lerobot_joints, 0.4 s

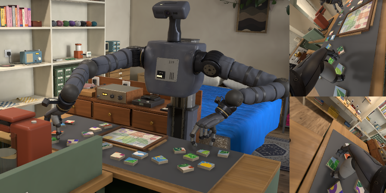R joints 83 14 -95 43 -118 105 -50, 661 -260 46, 0 0 -100, -20 -98 0, 60, tips 15 9 124, 24 84 125, 6 84 125, -10 40 66, -22 39 59. L joints -29 74 17 125 84 -48 -22, 406 319 50, 9 -3 -100, -70 71 -9, 57, tips 15 -11 124, 24 -82 125, 6 -83 125, -10 -40 66, -21 -39 59. Torso joints 696. Base. Camera 1718 781 540, -85 -48 -22, -50 87 3
{"right_j1.pos": 82.7, "right_j2.pos": 14.3, "right_j3.pos": -95.0, "right_j4.pos": 43.4, "right_j5.pos": -118.1, "right_j6.pos": 104.9, "right_j7.pos": -50.2, "right_grip.pos": 62, "right_thumb_x.pos": 15.3, "right_thumb_y.pos": 9.3, "right_thumb_z.pos": 124.2, "right_index_x.pos": 23.8, "right_index_y.pos": 84.0, "right_index_z.pos": 125.2, "right_middle_x.pos": 6.0, "right_middle_y.pos": 84.4, "right_middle_z.pos": 125.4, "right_ring_x.pos": -10.2, "right_ring_y.pos": 39.9, "right_ring_z.pos": 66.1, "right_little_x.pos": -21.6, "right_little_y.pos": 38.9, "right_little_z.pos": 59.5, "left_j1.pos": -28.7, "left_j2.pos": 73.9, "left_j3.pos": 17.3, "left_j4.pos": 125.2, "left_j5.pos": 83.5, "left_j6.pos": -47.7, "left_j7.pos": -21.9, "left_grip.pos": 59, "left_thumb_x.pos": 15.1, "left_thumb_y.pos": -10.9, "left_thumb_z.pos": 124.3, "left_index_x.pos": 23.8, "left_index_y.pos": -82.2, "left_index_z.pos": 125.3, "left_middle_x.pos": 5.8, "left_middle_y.pos": -82.7, "left_middle_z.pos": 125.4, "left_ring_x.pos": -9.6, "left_ring_y.pos": -39.8, "left_ring_z.pos": 66.2, "left_little_x.pos": -20.9, "left_little_y.pos": -39.2, "left_little_z.pos": 59.2, "t1.pos": 695.6, "forward.pos": 0.0, "left.pos": 0.0, "turn_left.pos": 0.0}

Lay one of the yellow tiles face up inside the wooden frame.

{"right_j1.pos": 82.7, "right_j2.pos": 14.3, "right_j3.pos": -95.0, "right_j4.pos": 43.5, "right_j5.pos": -118.1, "right_j6.pos": 105.0, "right_j7.pos": -50.1, "right_grip.pos": 63, "right_thumb_x.pos": 15.2, "right_thumb_y.pos": 8.9, "right_thumb_z.pos": 124.2, "right_index_x.pos": 23.8, "right_index_y.pos": 83.8, "right_index_z.pos": 125.2, "right_middle_x.pos": 6.8, "right_middle_y.pos": 84.3, "right_middle_z.pos": 125.4, "right_ring_x.pos": -10.4, "right_ring_y.pos": 39.9, "right_ring_z.pos": 65.8, "right_little_x.pos": -21.5, "right_little_y.pos": 38.7, "right_little_z.pos": 59.7, "left_j1.pos": -27.1, "left_j2.pos": 62.2, "left_j3.pos": 16.9, "left_j4.pos": 132.4, "left_j5.pos": 50.4, "left_j6.pos": -52.8, "left_j7.pos": 17.7, "left_grip.pos": 59, "left_thumb_x.pos": 15.3, "left_thumb_y.pos": -10.5, "left_thumb_z.pos": 124.2, "left_index_x.pos": 23.8, "left_index_y.pos": -82.2, "left_index_z.pos": 125.3, "left_middle_x.pos": 5.8, "left_middle_y.pos": -82.6, "left_middle_z.pos": 125.4, "left_ring_x.pos": -9.7, "left_ring_y.pos": -39.7, "left_ring_z.pos": 66.2, "left_little_x.pos": -21.5, "left_little_y.pos": -39.1, "left_little_z.pos": 58.9, "t1.pos": 695.3, "forward.pos": 0.0, "left.pos": 0.0, "turn_left.pos": 0.0}
